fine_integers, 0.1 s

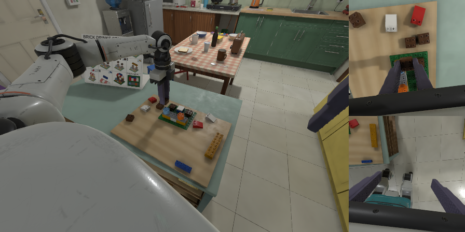R 363 -84 370, 0 0 -100, 0 -100 0, 128. L 494 436 95, -1 -1 -100, 97 23 -1, 31. Base. Head 41 45. Camera 131 53 512, 53 46 -71, 66 -75 0
36297,-8383,36997,-31414,0,-13,12800,49446,43576,9494,-19391,-24631,187,3056,0,0,0,7198,7923

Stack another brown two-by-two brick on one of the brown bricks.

36281,-8361,36997,-31408,-2,-4,12800,52550,42380,8384,-19516,-24621,16,2017,-10,-1,1,7194,7922
